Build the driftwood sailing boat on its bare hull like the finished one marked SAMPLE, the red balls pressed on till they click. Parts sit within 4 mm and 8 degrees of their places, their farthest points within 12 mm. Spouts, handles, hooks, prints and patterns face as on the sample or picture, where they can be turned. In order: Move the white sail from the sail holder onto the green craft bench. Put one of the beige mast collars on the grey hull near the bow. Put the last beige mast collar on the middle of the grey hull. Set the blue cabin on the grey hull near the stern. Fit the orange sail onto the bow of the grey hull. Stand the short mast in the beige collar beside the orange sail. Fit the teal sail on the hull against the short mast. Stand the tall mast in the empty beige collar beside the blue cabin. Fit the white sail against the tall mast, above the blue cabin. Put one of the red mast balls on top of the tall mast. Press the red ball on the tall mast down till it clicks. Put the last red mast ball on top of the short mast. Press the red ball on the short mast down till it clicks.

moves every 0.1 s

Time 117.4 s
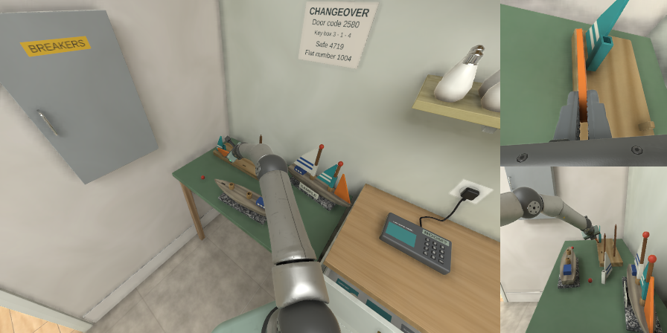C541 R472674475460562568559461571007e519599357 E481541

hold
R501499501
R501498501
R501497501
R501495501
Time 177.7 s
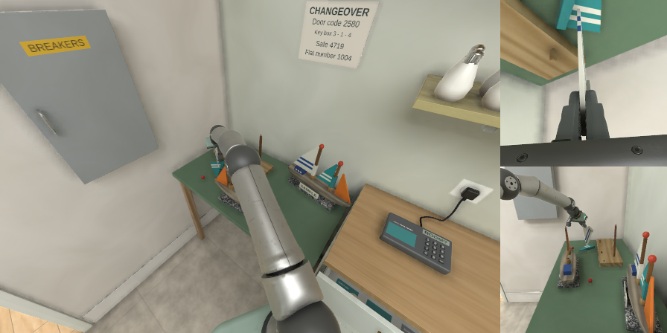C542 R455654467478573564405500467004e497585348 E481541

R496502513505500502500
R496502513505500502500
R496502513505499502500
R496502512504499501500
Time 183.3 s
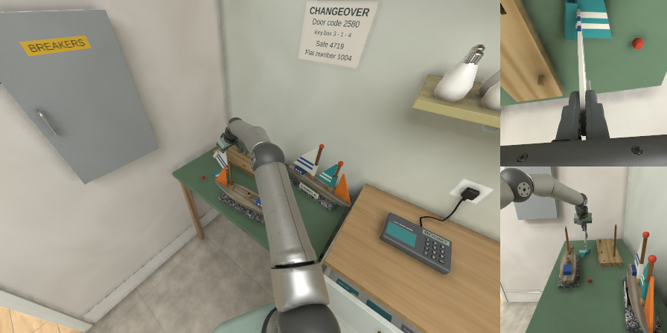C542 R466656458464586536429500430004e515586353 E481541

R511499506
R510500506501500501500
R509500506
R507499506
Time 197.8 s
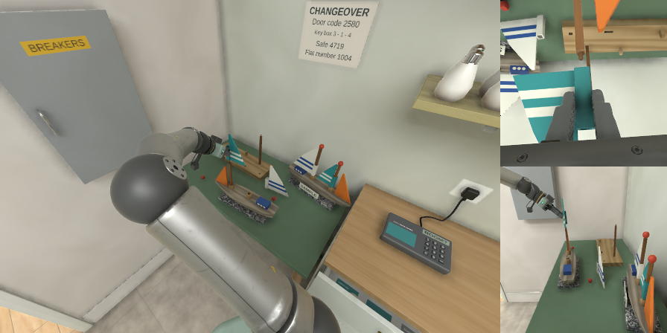C542 R478625412541570559418500557018e467551294 E481541

hold
R500500500
hold
hold
R500502500
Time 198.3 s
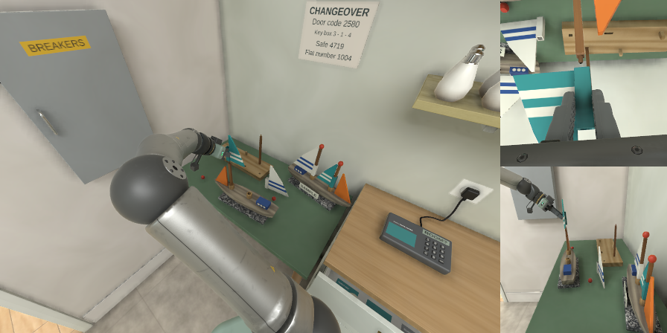C542 R478626412541570559418500557018e467551294 E481541

R500504499
R501505499
R501503500
R500502500
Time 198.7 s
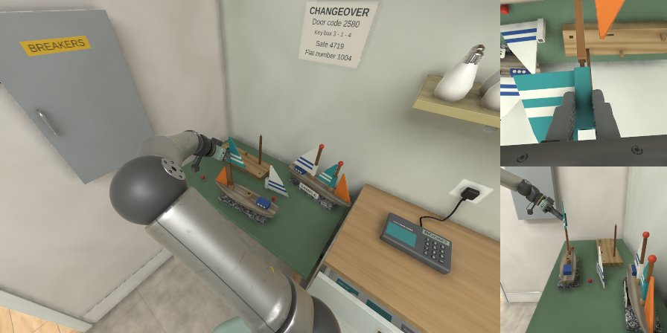C542 R478627412541570559418500557018e466552294 E481541

hold
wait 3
R500501501
R500503501
R500505500
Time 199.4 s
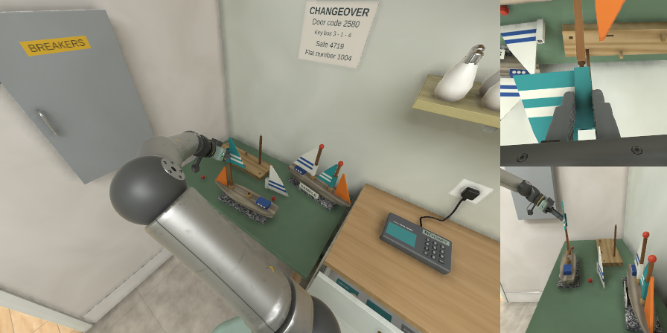C542 R478628412541570559418500557018e466552295 E481541

R500505500
R500504500
R500504500
R500505500
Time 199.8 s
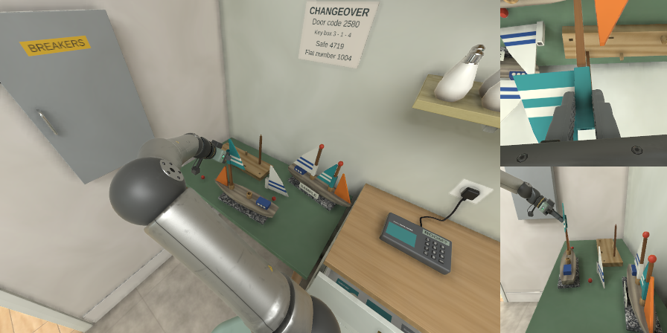C542 R478630412541570559417500556018e465553295 E481541

R500505500
R500504500
R500504499
hold
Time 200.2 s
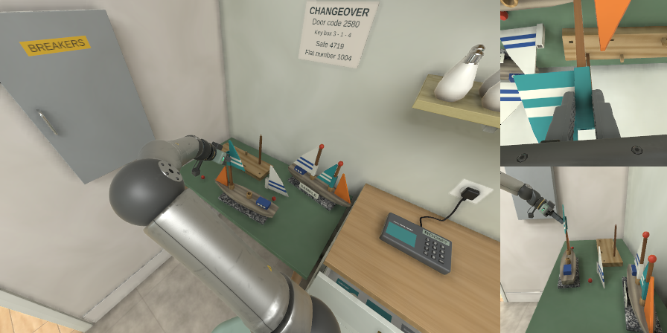C542 R478632412541570559418500557018e464554295 E481541

R500501500
hold
hold
R500505500
R500512500
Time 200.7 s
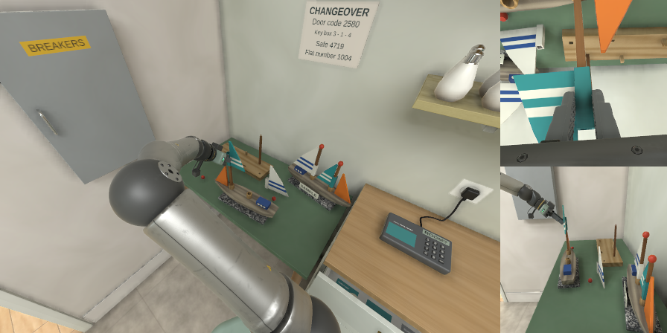C542 R478633412541570559418500557018e464554296 E481541

R500521500
R500527500
R500529500
R500529500
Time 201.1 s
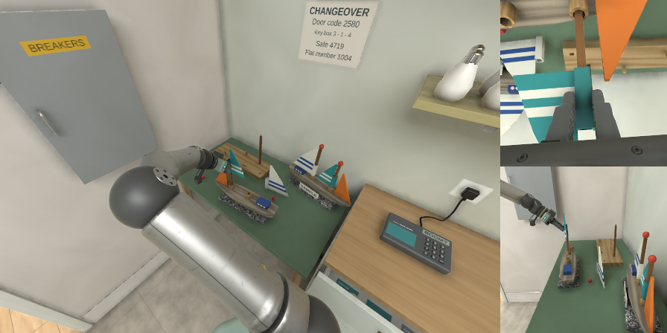C542 R478643412541570559418500557018e460560298 E481541

R500529500
R500529500
R500528500
R500526500
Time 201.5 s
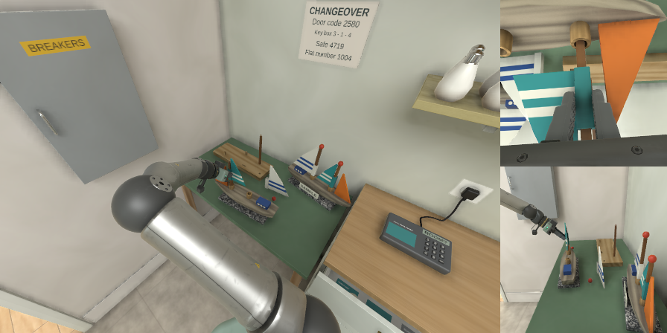C542 R478656412541570559418500557018e456568301 E481541

R500521500
R500515500
R500510500
R500506500
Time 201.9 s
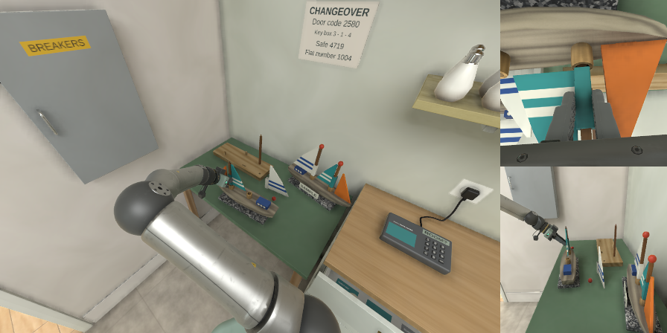C542 R478665412541570559418500557018e453573302 E481541

hold
hold
R500500500500500500510
R500500500500500500507
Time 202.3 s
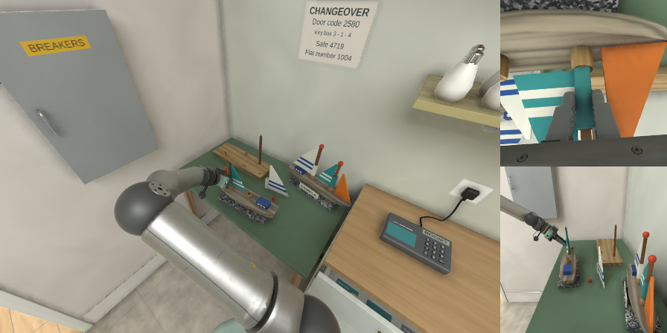C542 R478666412541570559418500557018e453574303 E481541

hold
hold
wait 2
R498496496
R495489492
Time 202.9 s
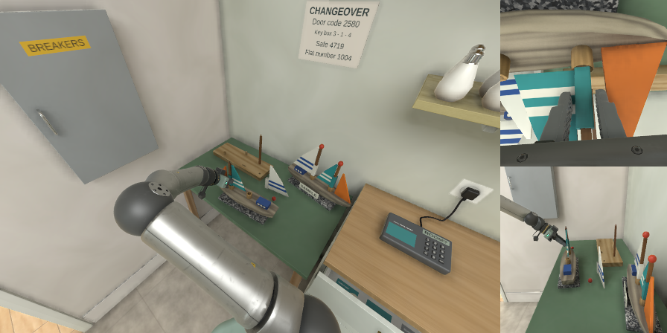C542 R478665412541570559418500557025e453573302 E481541

R492476489
R492465488
R495455492501501499500
R500450500
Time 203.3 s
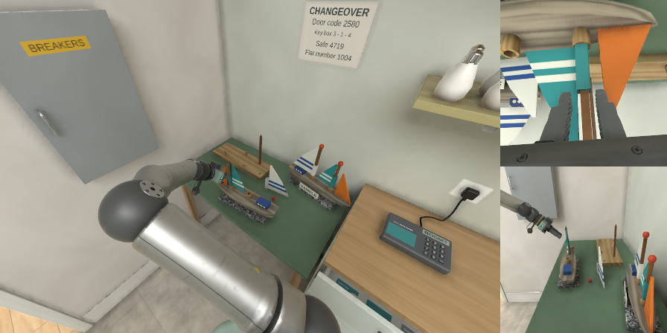C541 R475650407541569560418500557025e455564294 E481541

R507451511501502499500
R515455521502503498500
R520464531503502498500
R524473538503502498500
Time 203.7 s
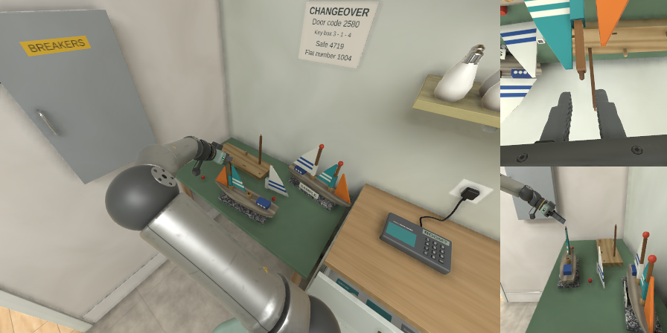C541 R480630416544567560419500559025e462557297 E481541

R528483542502502498500
R528490544502502498500
R529494545503502498500
R529497546503501498500
